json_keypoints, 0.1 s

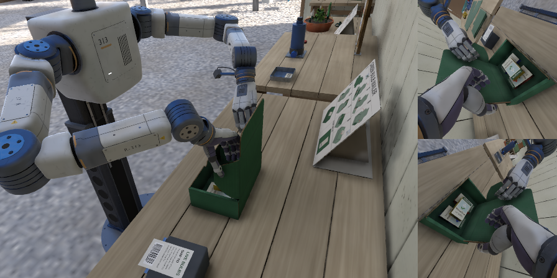R 563 -154 193, 31 -1 -95, 2 100 -1, 54, tips 14 12 125, 21 80 125, 4 80 125, -13 81 121, -27 81 109. L 563 47 192, 31 1 -95, -3 100 0, 52, tips 14 -12 125, 21 -79 125, 4 -80 125, -12 -77 122, -27 -77 109. Base. Camera 793 -682 688, -38 72 -58, 91 41 -7
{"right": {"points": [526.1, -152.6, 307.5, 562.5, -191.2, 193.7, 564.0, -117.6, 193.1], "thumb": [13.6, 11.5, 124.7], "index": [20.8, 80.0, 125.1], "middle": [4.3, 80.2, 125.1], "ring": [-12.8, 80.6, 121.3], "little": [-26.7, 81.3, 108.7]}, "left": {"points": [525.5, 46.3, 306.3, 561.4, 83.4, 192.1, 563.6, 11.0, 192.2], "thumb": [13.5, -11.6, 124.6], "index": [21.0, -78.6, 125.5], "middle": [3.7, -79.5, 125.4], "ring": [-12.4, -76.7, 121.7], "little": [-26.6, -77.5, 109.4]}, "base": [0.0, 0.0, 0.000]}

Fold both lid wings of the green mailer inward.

{"right": {"points": [522.7, -130.1, 307.5, 557.3, -167.9, 193.6, 562.0, -98.9, 193.1], "thumb": [15.6, 16.5, 123.7], "index": [20.8, 78.0, 125.1], "middle": [4.3, 79.2, 125.1], "ring": [-12.8, 74.6, 121.3], "little": [-27.7, 77.3, 108.7]}, "left": {"points": [522.2, 24.8, 307.3, 557.0, 55.9, 193.1, 561.1, -1.5, 193.2], "thumb": [15.6, -23.3, 123.5], "index": [21.0, -72.8, 124.5], "middle": [3.7, -77.2, 124.4], "ring": [-12.4, -74.3, 121.6], "little": [-28.2, -76.7, 109.3]}, "base": [0.0, -0.2, 0.000]}
